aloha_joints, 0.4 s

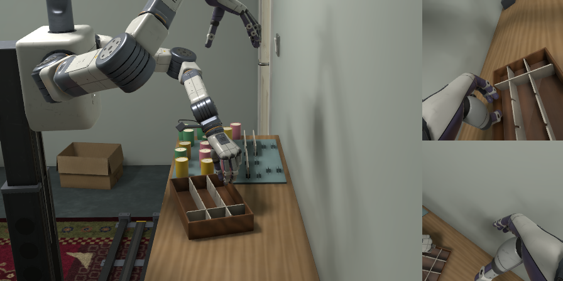R joints 112 52 -67 102 -97 103 -132, 520 -246 549, 0 0 -100, 100 0 0, 96, tips 15 -12 123, 21 106 124, 4 106 125, -13 107 122, -28 104 102. L joints 76 18 -102 96 51 -40 34, 509 -93 108, 6 -4 -100, -50 86 -7, 21, tips 15 -29 124, 24 -65 126, 6 -65 125, -10 -39 65, -22 -39 59. Torso joints 784. Base. Camera 393 -1598 786, 5 94 -34, 100 -6 -2
[1.330, 0.320, -1.782, 1.673, 0.883, -0.690, 0.597, 0.22, 0.015, -0.029, 0.124, 0.024, -0.065, 0.126, 0.006, -0.065, 0.125, -0.010, -0.039, 0.065, -0.022, -0.039, 0.059, 1.949, 0.902, -1.164, 1.784, -1.694, 1.793, -2.307, 1.00, 0.015, -0.012, 0.123, 0.021, 0.106, 0.124, 0.004, 0.106, 0.125, -0.013, 0.107, 0.122, -0.028, 0.104, 0.102, 0.784, 0.000, 0.000, 0.000]

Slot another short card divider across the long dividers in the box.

[1.284, 0.527, -1.716, 1.761, 0.754, -0.798, 0.810, 0.22, 0.015, -0.028, 0.124, 0.024, -0.065, 0.126, 0.006, -0.065, 0.125, -0.010, -0.040, 0.066, -0.021, -0.039, 0.060, 1.949, 0.902, -1.165, 1.785, -1.694, 1.793, -2.306, 1.00, 0.015, -0.012, 0.123, 0.021, 0.106, 0.124, 0.004, 0.106, 0.125, -0.013, 0.107, 0.122, -0.028, 0.104, 0.102, 0.784, 0.000, 0.000, 0.000]
